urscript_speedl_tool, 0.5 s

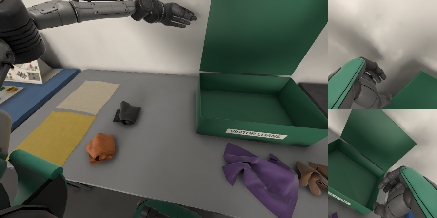R 409 110 182, 2 100 9, 17 -9 98, 32, tips 15 23 124, 21 70 126, 4 70 125, -12 71 122, -27 73 109. L 107 127 615, 95 32 3, 5 -4 -100, 33, tips 15 -23 125, 21 -70 125, 4 -71 125, -13 -71 122, -28 -73 109. Base. Head 19 40. Camera 480, -3 74 67, 100 5 0

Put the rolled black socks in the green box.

speedl(in_tool([0.000, 0.000, 0.000, 0.00, 0.00, 0.00]), a=5) # right
rq_move(172) # right
set_thumb([0.000, 0.000, 0.000]) # right
set_index([0.000, 0.000, 0.000]) # right
set_middle([0.000, 0.000, 0.000]) # right
set_ring([0.000, 0.000, 0.000]) # right
set_little([0.000, 0.000, 0.000]) # right
speedl(in_tool([-0.054, 0.036, -0.052, -0.23, -0.25, 0.24]), a=5) # left
rq_move(159) # left
set_thumb([0.000, 0.004, 0.001]) # left
set_index([0.000, -0.003, 0.000]) # left
set_middle([0.000, -0.002, 0.000]) # left
set_ring([0.000, -0.004, 0.000]) # left
set_little([0.002, -0.003, 0.000]) # left
set_base([0.000, 0.000, 0.000])
set_head([0.00, 0.00])
